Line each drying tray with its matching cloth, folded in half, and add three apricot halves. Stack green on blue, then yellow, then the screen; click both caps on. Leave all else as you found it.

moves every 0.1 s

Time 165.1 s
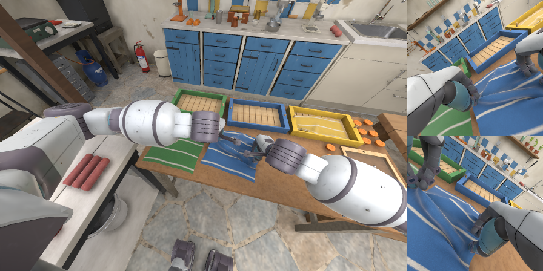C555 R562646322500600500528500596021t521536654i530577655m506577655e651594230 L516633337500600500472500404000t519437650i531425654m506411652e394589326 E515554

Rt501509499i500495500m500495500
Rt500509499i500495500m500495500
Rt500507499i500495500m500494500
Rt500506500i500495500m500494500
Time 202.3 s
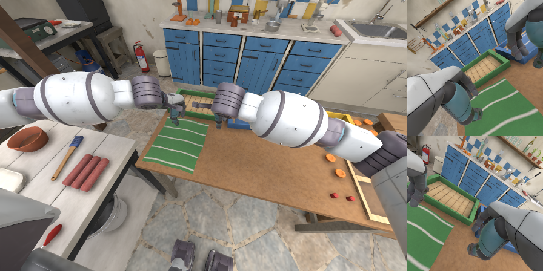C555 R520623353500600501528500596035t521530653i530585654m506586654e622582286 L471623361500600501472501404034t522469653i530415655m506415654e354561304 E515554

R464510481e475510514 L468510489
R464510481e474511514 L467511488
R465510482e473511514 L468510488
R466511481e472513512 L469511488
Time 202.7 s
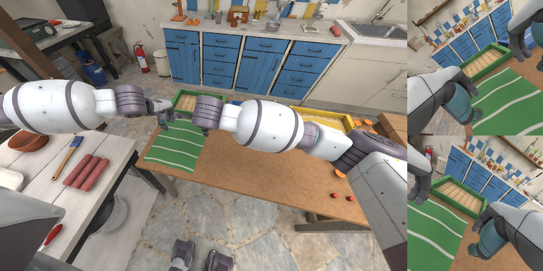C555 R505627346500600501528500596035t521530653i530585654m506586654e611587291 L458628357500600500472500404034t522469653i530415655m506415654e344555292 E515554

R467511482e473513511 L471511490
R473512486 L476512492
R481515490 L483515494
R490517495 L490516497
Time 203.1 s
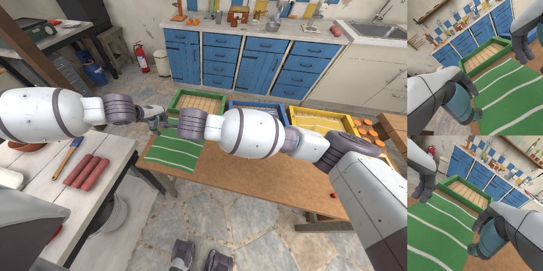C555 R496632341500600501528500596035t521530653i530585654m506586654e602592295 L449633354500600501472501404034t522469653i530415655m506415654e339551283 E515554

R496518498 L496518499
R499520499 L499519500
R500519500e501506496 L500519500
R500517500e501504497 L500517500
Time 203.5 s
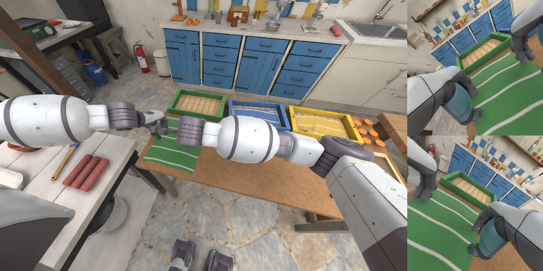C555 R495640340500600500528500596035t521530653i530585654m506586654e601595293 L448640354500600500473500404034t522469653i530415655m506415654e339553283 E515554

R500514500e501503497 L500514500
R500510500 L500510500
R501506500 L500506500
hold
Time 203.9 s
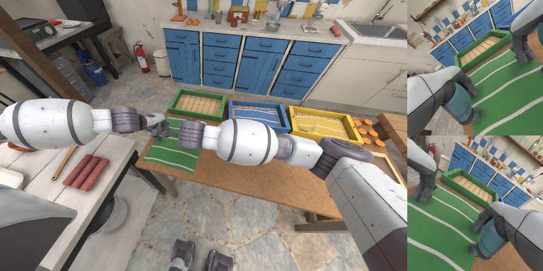C555 R495644340500600500528500596035t521530653i530585654m506586654e601597292 L448644354500600500473500404034t522469653i530415655m506415654e340554284 E515554

hold
R499500500
L500500500
hold
R500501500 L500501499
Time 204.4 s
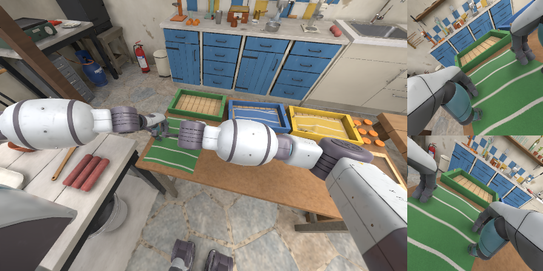C555 R495644340500600500528500596035t521530653i530585654m506586654e601597292 L448644354500600500473500404034t522469653i530415655m506415654e340555284 E515554

R501504499499500500500 L501504499
R501506499 L501506499
R501505499 L500505500
R500503500 L500503500
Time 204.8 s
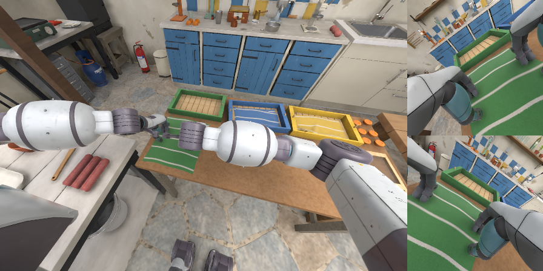C555 R495646340500600499528501596035t521530653i530585654m506586654e601598291 L449646354500600500472500404034t522469653i530415655m506415654e340555284 E515554

R500502500
R500502500 L500502500
R500502500
R500503501 L499502500499501500500
hold
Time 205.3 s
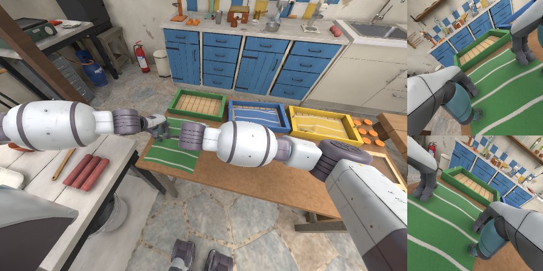C555 R495646340499600499528501596035t521530653i530585654m506586654e601598291 L449646354500600501472501404034t522469653i530415654m506415654e340555284 E515554

R500502500
hold
Rt500501499
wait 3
Rt500500501i499501501
hold
